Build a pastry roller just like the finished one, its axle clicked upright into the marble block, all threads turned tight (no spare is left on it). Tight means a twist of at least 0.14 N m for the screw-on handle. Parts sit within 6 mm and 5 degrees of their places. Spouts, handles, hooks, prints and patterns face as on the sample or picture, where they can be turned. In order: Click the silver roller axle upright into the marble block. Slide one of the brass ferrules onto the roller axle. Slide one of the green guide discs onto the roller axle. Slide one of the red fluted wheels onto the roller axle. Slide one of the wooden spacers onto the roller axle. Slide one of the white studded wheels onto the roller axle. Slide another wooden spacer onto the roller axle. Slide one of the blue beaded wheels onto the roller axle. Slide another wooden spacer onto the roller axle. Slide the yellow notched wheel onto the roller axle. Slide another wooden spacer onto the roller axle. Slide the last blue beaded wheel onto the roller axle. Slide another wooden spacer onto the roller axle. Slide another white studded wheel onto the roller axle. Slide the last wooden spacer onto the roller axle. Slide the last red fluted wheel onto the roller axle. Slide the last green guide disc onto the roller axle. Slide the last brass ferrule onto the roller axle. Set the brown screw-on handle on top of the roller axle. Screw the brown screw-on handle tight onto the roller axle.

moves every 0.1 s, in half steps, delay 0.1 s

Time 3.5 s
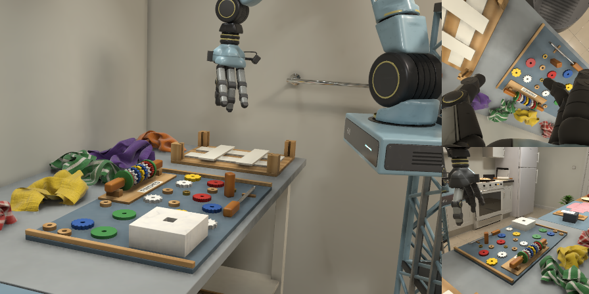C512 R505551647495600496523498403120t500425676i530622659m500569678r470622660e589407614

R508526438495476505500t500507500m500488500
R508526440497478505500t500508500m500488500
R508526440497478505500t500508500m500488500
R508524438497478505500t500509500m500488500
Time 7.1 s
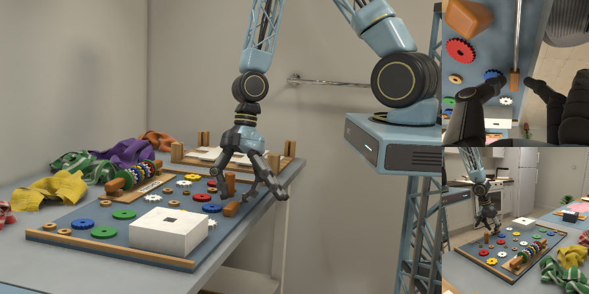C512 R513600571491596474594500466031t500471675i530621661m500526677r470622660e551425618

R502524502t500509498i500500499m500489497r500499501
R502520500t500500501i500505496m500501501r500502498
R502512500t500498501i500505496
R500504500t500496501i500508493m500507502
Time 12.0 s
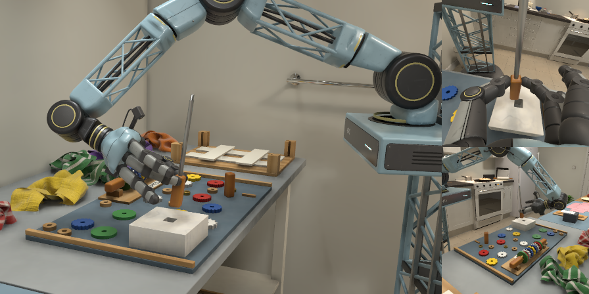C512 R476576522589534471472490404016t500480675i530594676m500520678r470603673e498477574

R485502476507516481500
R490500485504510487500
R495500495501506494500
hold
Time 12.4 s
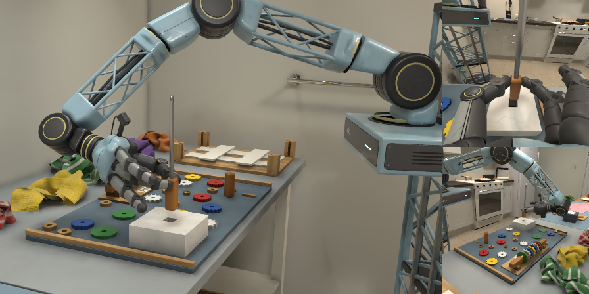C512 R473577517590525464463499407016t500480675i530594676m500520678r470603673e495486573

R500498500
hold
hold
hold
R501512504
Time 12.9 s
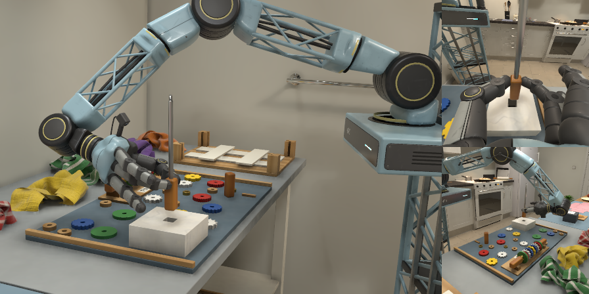C512 R473577517590525463462499407016t500480675i530594676m500520678r470603673e495486573

R501522506500502500500t500529486m500453471
R501526506
R501522504
R500520502
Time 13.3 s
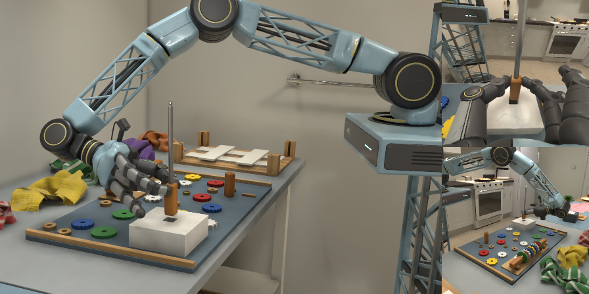C512 R473580518589525462461499408016t500480675i530594676m500520677r470603673e494489574

R500518500e497512492
R500518500e499510492
R502518500
hold
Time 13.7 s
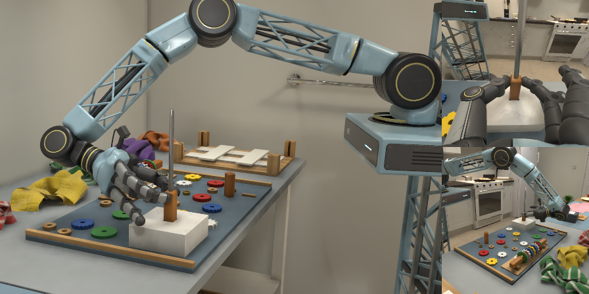C512 R473585518589525462461499408016t500480675i530594676m500520677r470603673e494492573

hold
hold
hold
R500510500
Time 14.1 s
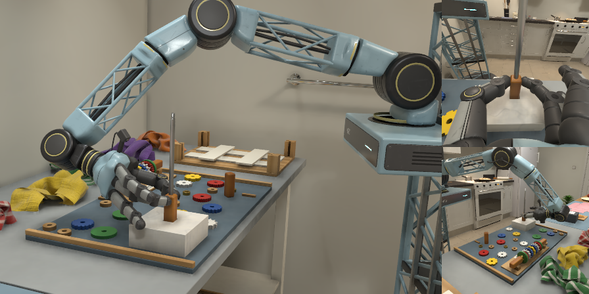C512 R473586518589525462461499408016t500480675i530594676m500520677r470603673e493492573

R500522500
R502530500
R502530500
R502526500
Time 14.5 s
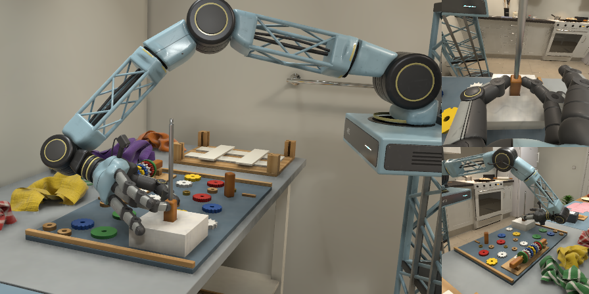C512 R473590518589525462461499408016t500480675i530594676m500520677r470603673e493496572

R502522500
R502520500
R502524500
R502526500t500530485m500454473
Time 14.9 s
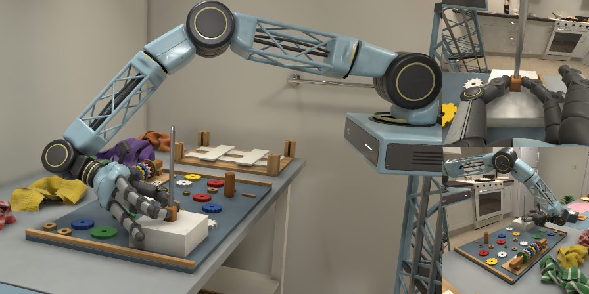C512 R473593518589526462461496408016t500480675i530594676m500520677r470603673e492497573

R500530500
hold
R502530498507502491500
hold
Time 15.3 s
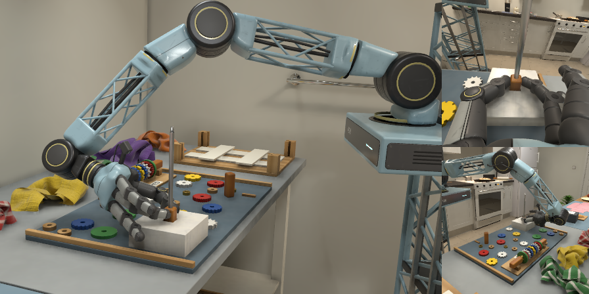C512 R473593518588527462462495408016t500480675i530594676m500520677r470603673e492498573

hold
R502520500
R502512500
R502504498
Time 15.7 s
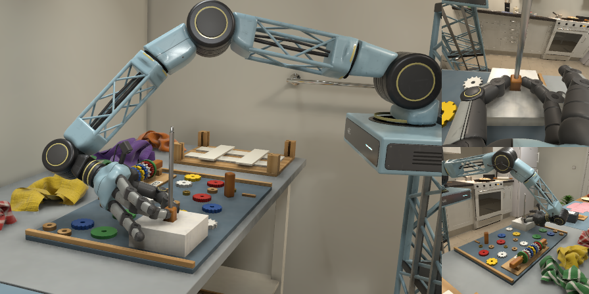C512 R473593518588527462462495408016t500480675i530594676m500520677r470604673e492497573

R502498500
R502496500
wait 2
Rt500520491i500502500m500458477
Rt500504502i500509496m500483496r500506496
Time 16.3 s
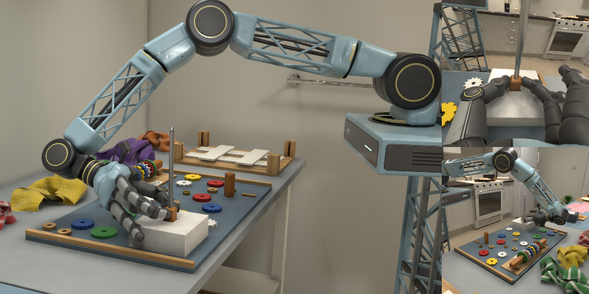C512 R473593518588527462462496408016t500480675i530594676m500520678r470604673e492496573

Rt500469510i500516492m500525508r500511493
R502498500t500443506i500521487m500551506r500515489
Rt500437499m500567499r500518486
Ri500515489r500515488
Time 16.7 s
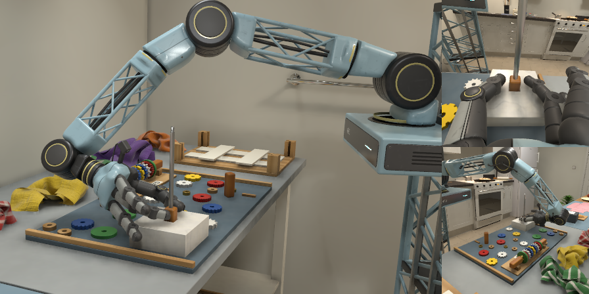C512 R473593518589526462461498408060t500457684i530609669m500540685r470610669e492497573

Rt500473492i500510492m500527493
hold
hold
R481492509t500500498m500498499
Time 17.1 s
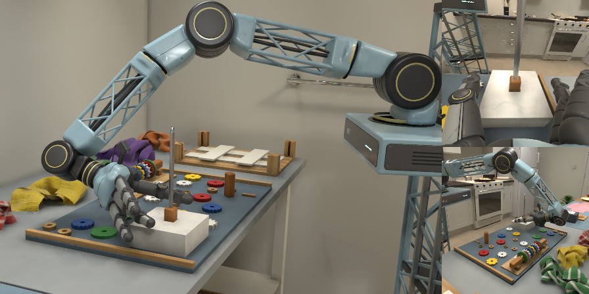C512 R473593518589525462461499408152t500411678i530623658m500589679r470625657e492498573

R462482519502500500500t500505499m500494500
R454478533504504501500t500508499m500491499
R463476541509510505500t500509499m500490499
R489478550512516511500t500510500m500490500
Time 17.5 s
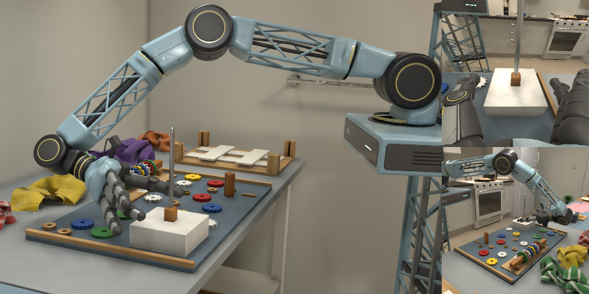C512 R466590522589526461460500408145t500415676i530622660m500583678r470625657e492499574

R514482557516522514500t500508500m500490500e526406541
R529484561518524516500t500507500m500489500
R533486560519524518500t500506500m500488500
R535488560519524518500t500506500m500489500
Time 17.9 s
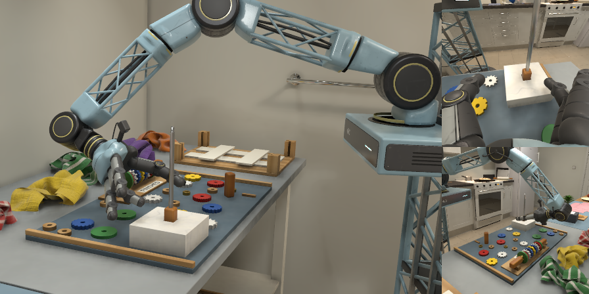C512 R467586533579538452447506416122t500425676i530622660m500570678r470625657e497482582

R537486560519526518500t500507499m500489500
R535486560519526518500t500508499m500489500
R534486558519524518500t500508499m500488500
R534488558521524517500t500509500m500488498
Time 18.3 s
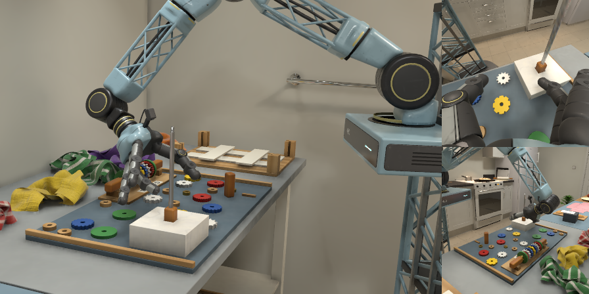C512 R474584545563554445430508429101t500433676i530622660m500557678r470625657e508461590

R536486558521524517500t500509500m500488492
R536486558519524518500t500509500m500489487
R536488558519524518500t500509500m500490485
R534488556519526518500t500509500m500490490e566428499
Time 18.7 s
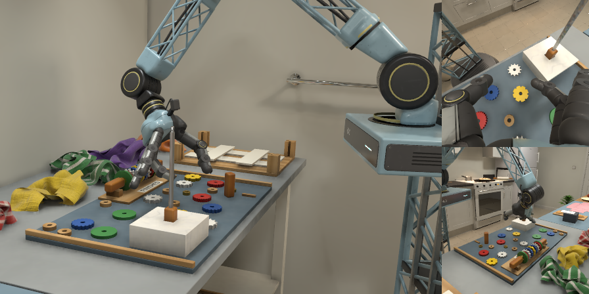C512 R482582558545569443417508444075t500442676i530622660m500540670r470625657e521443595

R536488556520526515500t500510496m500490495
R536488556520524515500t500511490m500496498
R536490556520524515500t500511486m500497499
R536494556520524513500t500511486m500498500
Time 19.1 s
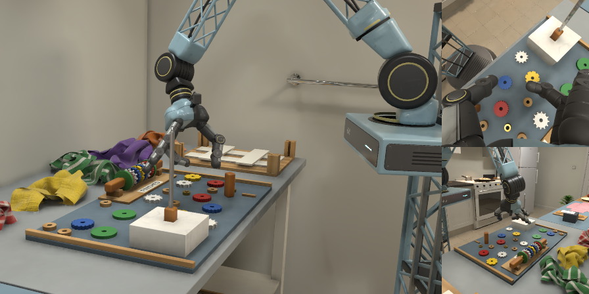C512 R489580570525581447407504462052t500454672i530622660m500529660r470625657e536428595

R534498554522524511500t500510490
R532504552523524509500t500508495m500498500
R533508552523526507500t500502502m500498499r500499500
R533512550523526505500t500498504i500501499m500492497r500497502
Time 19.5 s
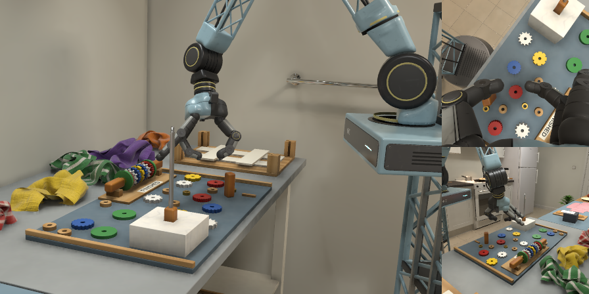C512 R496579582508590457402499481037t500467657i530622660m500528660r470625657e548419594

R531516550524526501500t500496500i500503497m500499500r500500499
R531518548524526499500t500501498m500502501r500501499
R531520548526526500500r500502499
R531520550526524500500t500503498i500502498m500495498r500499501
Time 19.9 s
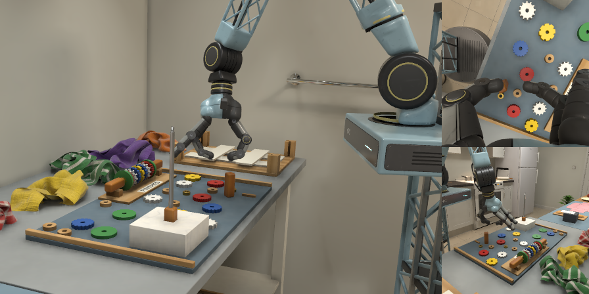C512 R503583595498597474400499503036t500466658i530621660m500526660r470624657e554414590

R531520550526524498500t500504500i500505496m500501500r500500501
R529524546524526499500
R526530543522524499500i500504496
R521536533518518499500i500501499
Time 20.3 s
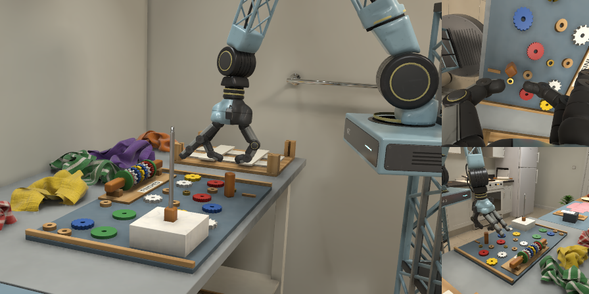C512 R509588605495599490402497520033t500470658i530624658m500526659r470624657e554414586

R513544524514512500500
R508552515510508499500
R505554509506504499500
R503548504
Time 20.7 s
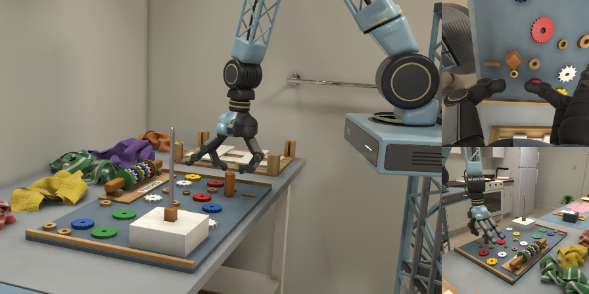C512 R512597611495600500405495530033t500470658i530625657m500527660r470625657e546419587

R500538502
R500522500
hold
hold
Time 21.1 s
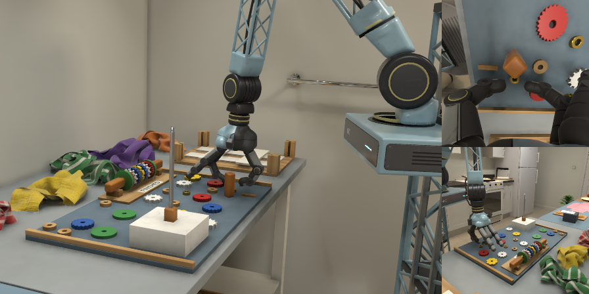C512 R512605612495600502405495530033t500470658i530625657m500527660r470625657e540424593

hold
R498512500t500502500m500499500
R498524498t500502499m500498499
R498528500t500505498i500496504m500492497r500495504
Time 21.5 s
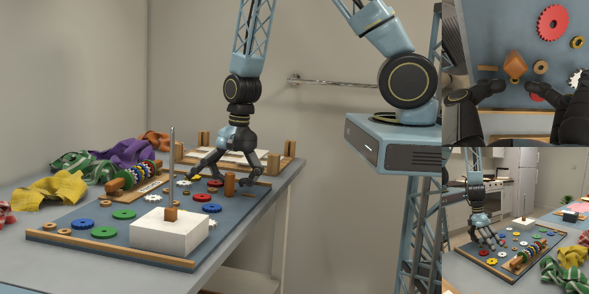C512 R513606611495600502405495530033t500471658i530625657m500527660r470625657e540425594

R500524500t500500499i500500499m500500501r500500499
Rt500503499i500498502m500495499r500498502
R500504500t500500501i500502498m500502502r500503498
hold
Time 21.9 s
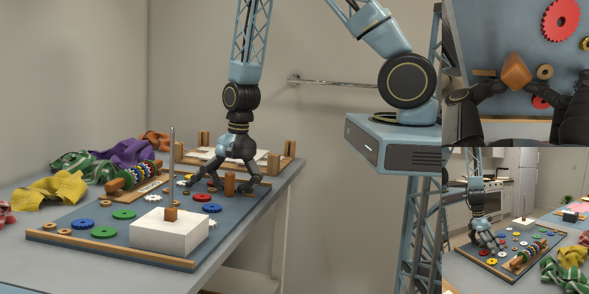C512 R512611611495600502405495530027t500473656i530623658m500523659r470623658e536428597

Rt500499502
R500500500i500503497
R500486500t500498502
R500470500
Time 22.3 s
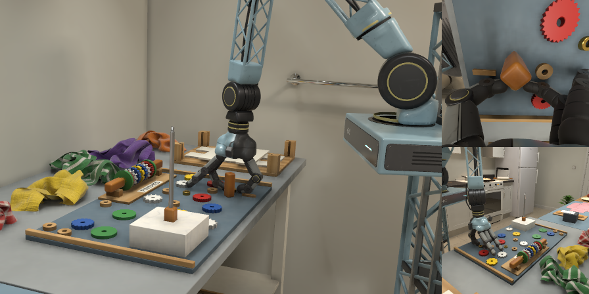C512 R512610611495600502405495530027t500474657i530621660m500524660r470625657e537428597

R500464500t500499501
R500470500t500500499
R500482500i500504496
R500494500
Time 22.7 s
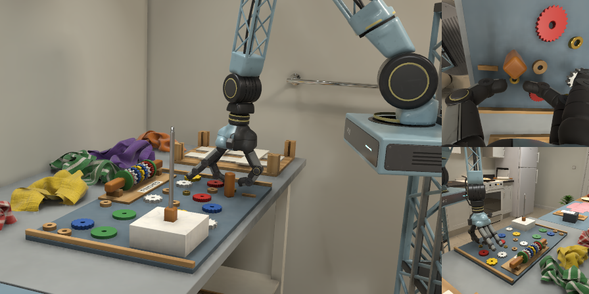C512 R512604611495600502405495530028t500472658i530622660m500524660r470625657e541424592

hold
hold
R500490500t500499501m500502500
R500484502t500498501m500503500
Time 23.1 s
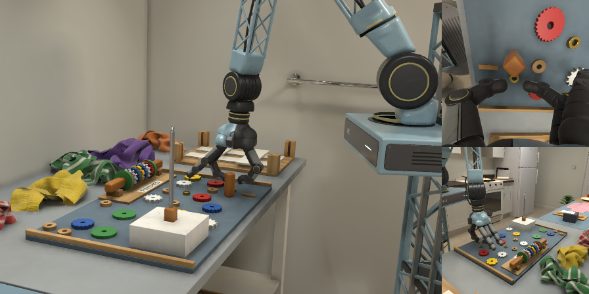C512 R512603611495600502405495530028t500473657i530622660m500524660r470625657e541423591

R500494502t500498500
R500512502
R498520502t500499500
R500518500
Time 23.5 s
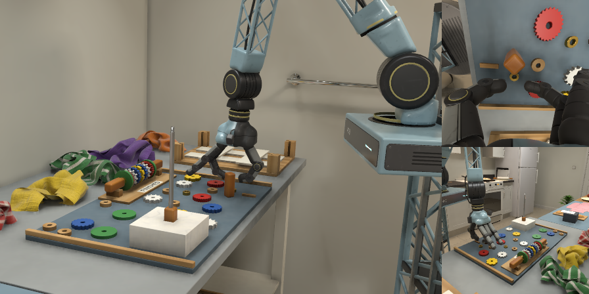C512 R512603612495600502405495530032t500471658i530622660m500527660r470625657e542423591

R500510498
R500504500
hold
R502500500
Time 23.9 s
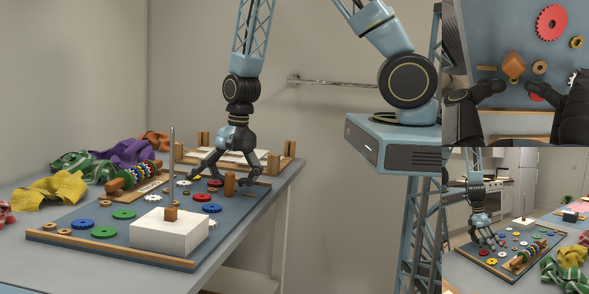C512 R512605612495600502405495530033t500471658i530622660m500527660r470625657e540424593

R502502500t500502500i500503497m500498500
R502512500t500502499i500502498m500497499
R502522498t500505498i500500499m500493497r500497502
R502526498t500501500i500504497m500499500r500500499
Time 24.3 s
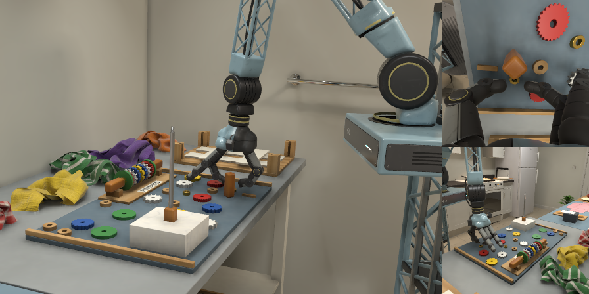C512 R513606612495600502405495530031t500472658i530621660m500526660r470625657e539425594

R500522500t500503499i500503498m500496498r500499501
R500514500t500499501i500505496m500502502r500502498
Ri500504496m500502501r500501499
hold
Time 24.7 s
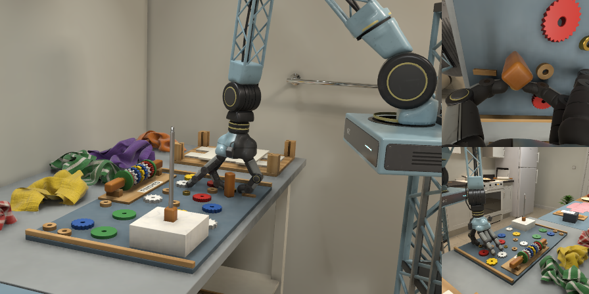C512 R513611611495600501405495530025t500474657i530622659m500522659r470625657e537428598

Rr500505496
R500500500t500498502i500504496r500505496
R500486500i500503497
R500470500t500498502r500502498
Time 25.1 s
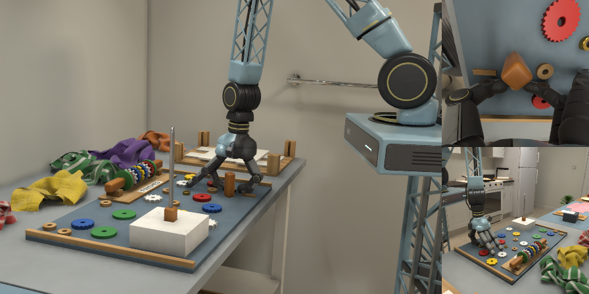C512 R513610611495600502405495530027t500474657i530621660m500525660r470623659e537428598

R502464500t500500501
R500470500t500500499
R498482500t500501499i500503497
hold
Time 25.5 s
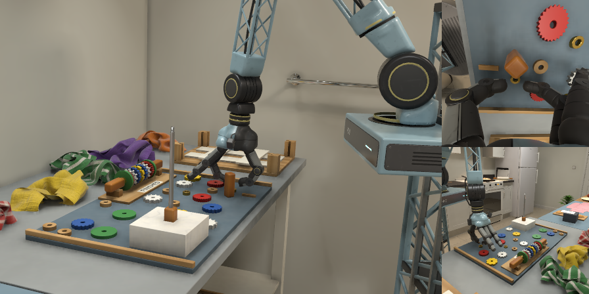C512 R513604611495600502405495530029t500472659i530621661m500525660r470625657e541423593

hold
Ri500503497
R500498500t500498500m500502500
R500492502i500503497e502494484
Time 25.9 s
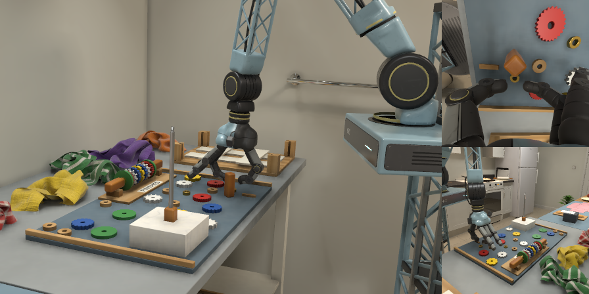C512 R513603611495600502405495530028t500473658i530619662m500525660r470625657e542423592

R498486502i500506494m500502500e505492479
R498496500e501498494
R498510500
R500520502
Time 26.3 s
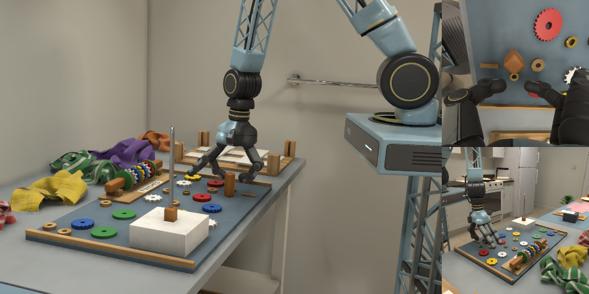C512 R512602612495600502405495530032t500471658i530619662m500527660r470625657e542422590

R500518500
R502512500
R500504500
hold
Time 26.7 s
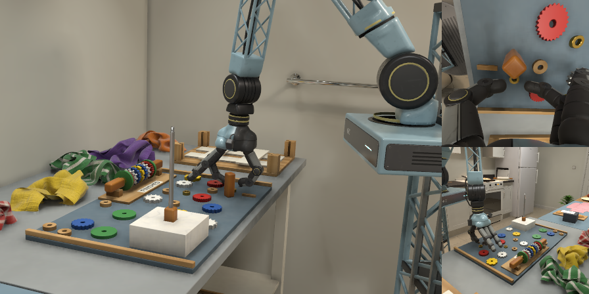C512 R512605612495600502405495530032t500471658i530619662m500527660r470625657e540424592

hold
R502510500t500503500m500498500
R502518500t500506500m500495500
R500520500
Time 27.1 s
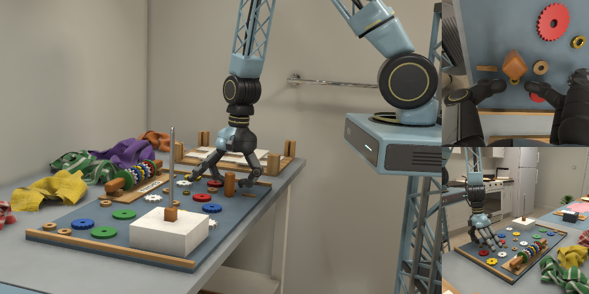C512 R513607612495600502405495530028t500473658i530619662m500525660r470625657e539426594

R500514500m500495500
R500508500t500503500m500495500
R500504500m500495500
R500502500t500503500m500495500
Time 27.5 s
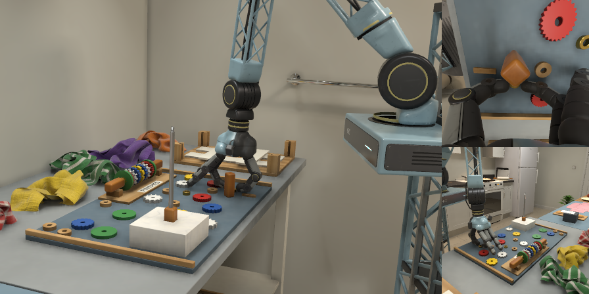C512 R512609612495600502405495530019t500477658i530619662m500520660r470625657e537427596

Rt500503500m500495500
Rt500499499m500499499
Rt500501499i500504497m500497498r500496503
Rt500502498i500499501m500496497r500493506
R500498500t500503498i500496503m500495498r500493506
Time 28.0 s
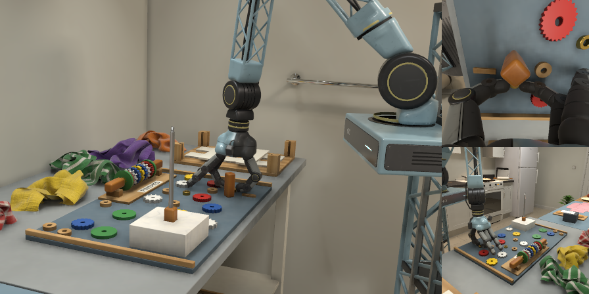C512 R512610612495600502405495530016t500478658i530620661m500517659r470622659e537428597

R500494500t500503499i500493505m500496499r500492506
R500492500i500494505r500492506
R500488500t500503499i500493505m500496499r500492506
R500482500i500493505r500492505
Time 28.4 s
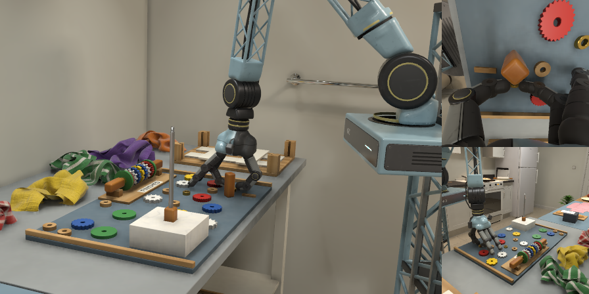C512 R512608612495600502405495530014t500478658i530614666m500516660r470613666e538427596

R502470500t500503499i500496503m500495498r500492505
R500452500i500497501
R500428500t500504499i500499500r500494503
R500408500
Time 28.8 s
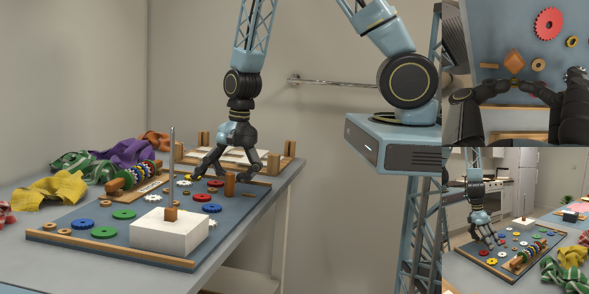C512 R512600612495600501405495530014t500478658i530607670m500516660r470605671e542422590

R499402496500502500500i500496502r500496502
R497406490500504498500
R491418479500510498500i500494503
R485428464500516498500e565470457
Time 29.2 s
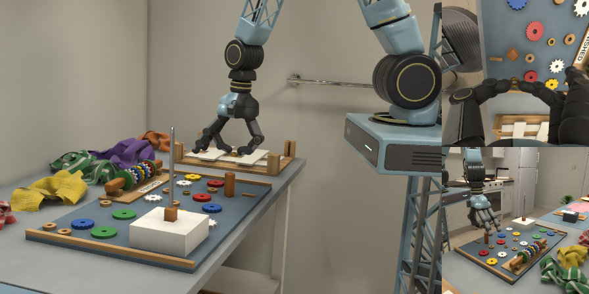C512 R512580610495600501406494533014t500479658i530604672m500516660r470600674e559411576

R481444448500524498500e554476470
R477458437500530498500e540484470
R474466427500532498500e529490464
R473466423500534498500e525492462
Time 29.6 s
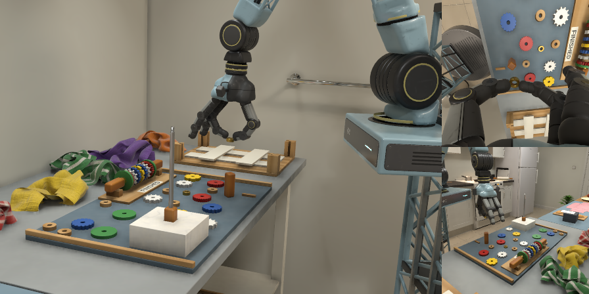C512 R508568598496600502413495550014t500479658i530601673m500516660r470600674e571405568

R473466423500536500500e523492464
R473466423498536500500e521494465
R471466419498536498500e520498469
R471466419498536498500e518498471
